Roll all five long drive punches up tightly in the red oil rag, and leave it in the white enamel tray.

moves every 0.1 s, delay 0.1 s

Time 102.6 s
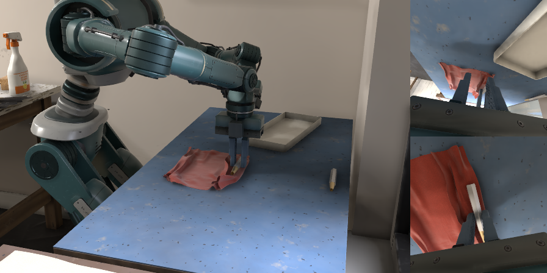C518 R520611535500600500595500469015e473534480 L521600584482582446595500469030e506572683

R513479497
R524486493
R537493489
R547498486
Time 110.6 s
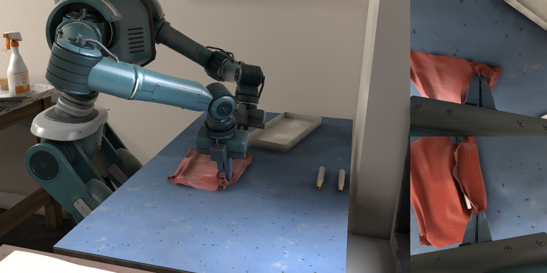C518 R512611516512593536595500469002e440538466 L522615555489594468595500469002e512571647

R502494499 L502493499498500500500
R505487498501500499500 L505485499497500501500
R509483497502500499500 L507480498496500501500
R512485496503500499500 L508481497497500501500
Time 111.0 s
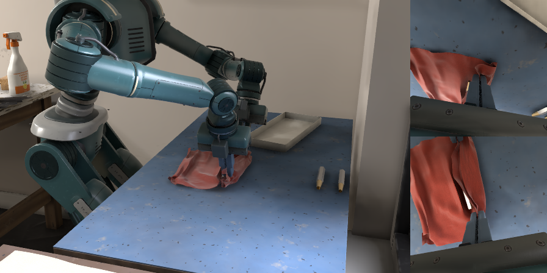C518 R513608516512592536595500469002e440538466 L523611555488593465595500469002e513570647

R515488495 L513483496497500501500
R516491494502500499500 L518486494497500501500
R517496494503500499500 L521491494497500501500
R517502493 L521496494497500500500
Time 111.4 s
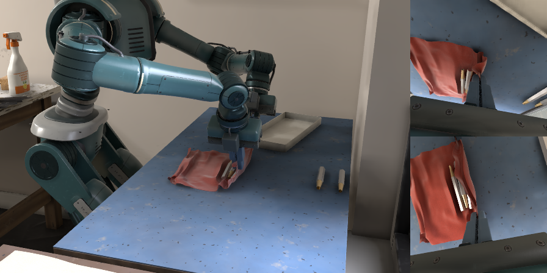C518 R520603514513591540595500469002e442537467 L529604553487591461595500469002e514567646

R517507493502500499500 L521502494497500500500
R516509494 L520506494
R513510495501501499500 L518510495498499500500
R510509495501501499500 L515511495498499500500
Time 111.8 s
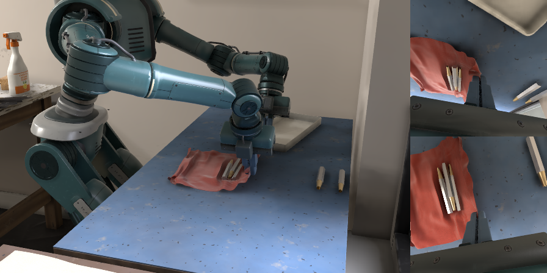C518 R526606511514589543595500469002e447539468 L538605551486590458595500468002e514566643

R508510496 L512512497
R507510497501500500500 L510512498499500500500
R506511497501500500500 L508512498
R506510498 L507512499499500500500
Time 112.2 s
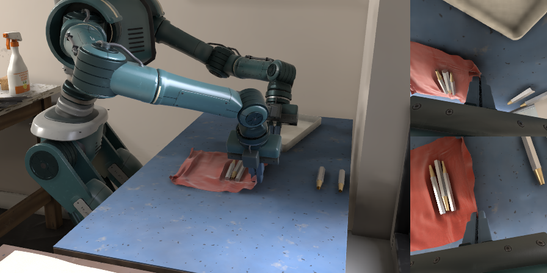C518 R530610510515589544595500468002e451541469 L542610549486589456595500469002e513566640

R504506498 L504508499
R501502499 L502503500
hold
hold
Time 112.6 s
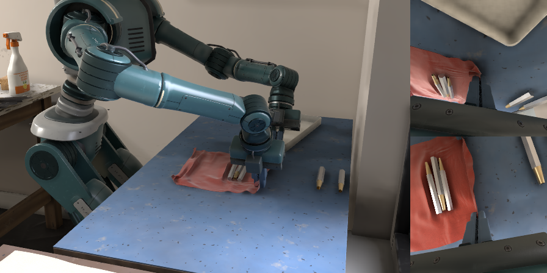C518 R531612509515588544595500468002e452542470 L544613549486588455595500469002e512567638

hold
hold
hold
L501499500
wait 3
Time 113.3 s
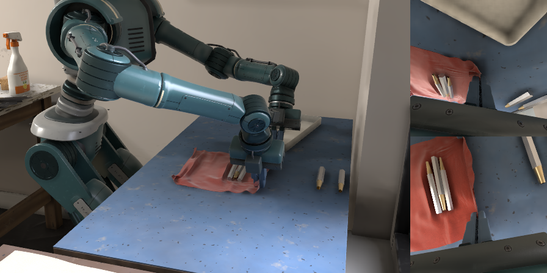C518 R531612510515588544595500468002e452542470 L544613549486588455595500469002e512567638

L501502500
L503504499500500500514
L504504499
L504502499
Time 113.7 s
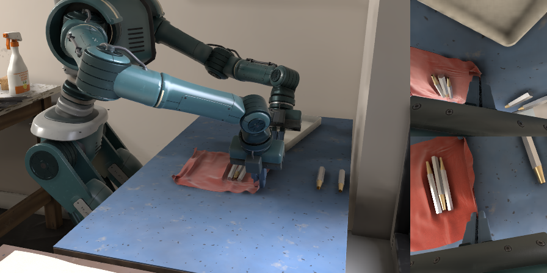C518 R531612509515588544595500468002e452542470 L545613549486588455595500469003e512567637

L507501497
L511501496
L514500495
R500500500501500500500 L513497496500500500540
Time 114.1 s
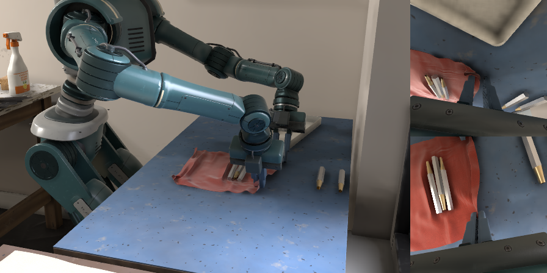C518 R531612509515588544595500468002e452542470 L548614548485588455595500469016e512565634

R500500500504500499500 L506485497500500500540
R500500500506500498500 L497475498502500500540e506487503
R500501500507500497500 L481476494508500497537
R500500499507500497500 L464485487515500495500
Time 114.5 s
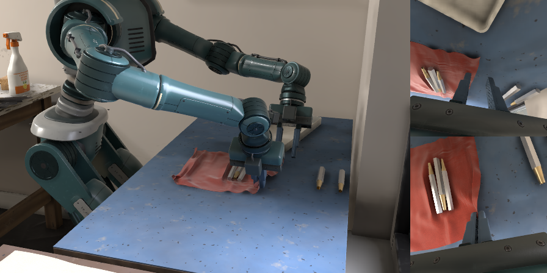C518 R531613510516586548595500468002e451543470 L550608546485589456595500469034e513561631

R500501499508500497500 L447493480522500493500
R500500500507500498500 L440497477525501492500
R500501500504500499500 L451499482521501494500
L466499488515500496500e484484467
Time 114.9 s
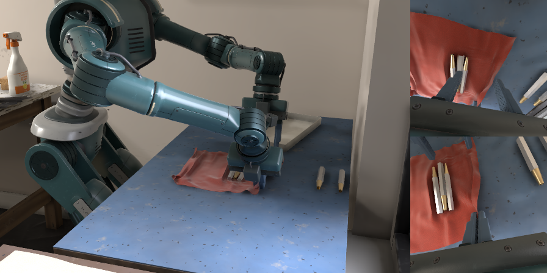C518 R531613509519580557595500468002e450544469 L531604539495598483595499468062e510555621

L479500494509500498500e494473480
L490500497504500499500e500475491
hold
R500500500
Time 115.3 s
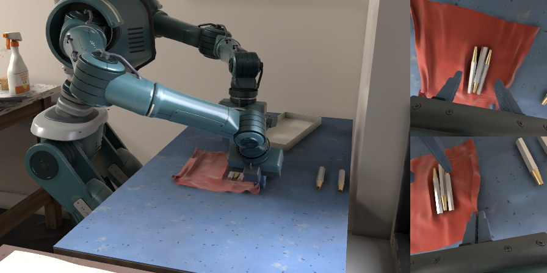C518 R531613509519579558595500469002e450545469 L521604536500600498595499469062e507546611

hold
L499503499499500501500
L499512498493500502500
L498521497489500504500
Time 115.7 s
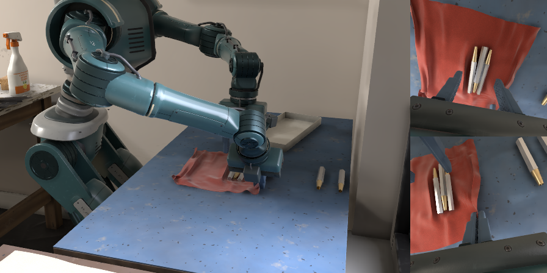C518 R531613509519579558595500469002e450545469 L521605536499600498595500469062e507546611

L499523498492500503500
L498520499497500501492
L497512500499500500500
L495504502500500500488
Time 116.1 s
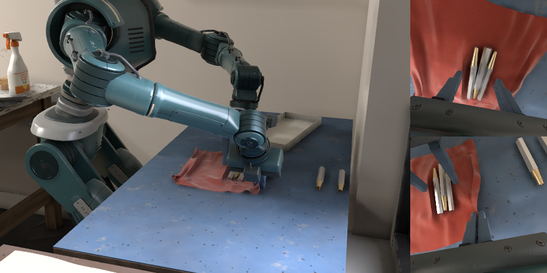C518 R531613509519579558595500469002e450545469 L520613535496599487595500469058e508553616

L494500503500500500500
L493499502500500500490
L493500502500500500492
L494500502
